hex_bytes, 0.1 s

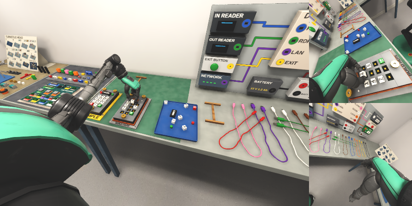R 478 143 -78, -1 100 0, 79 1 61, 96, tips 15 -12 123, 21 106 124, 4 106 125, -13 107 122, -28 104 102. L -136 441 563, -12 99 -9, -98 -11 14, 5, tips 15 -33 124, 15 -61 125, 7 -45 63, -10 -42 56, -22 -41 51. Base. Camera 505, -2 64 77, 100 3 0

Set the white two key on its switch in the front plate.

8008008008008008000008008008008008008008008008008008008008008008007FB7FA8258127F2856FFF800800800800800800800800800800800800800800800800800800
